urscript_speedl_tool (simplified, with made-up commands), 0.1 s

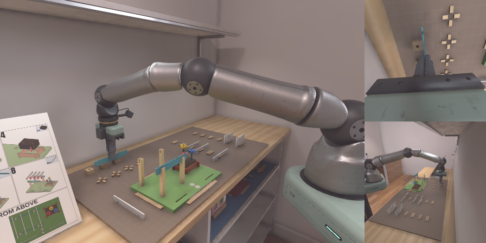R -263 344 754, 0 100 0, 78 0 -63, 2. Base. Camera 1202, 0 27 96, 100 0 0

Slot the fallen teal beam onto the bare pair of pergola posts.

speedl(in_tool([0.024, 0.133, -0.107, 0.00, 0.00, 0.00]), a=5)
rq_move(255)
set_base([0.000, 0.000, 0.00])
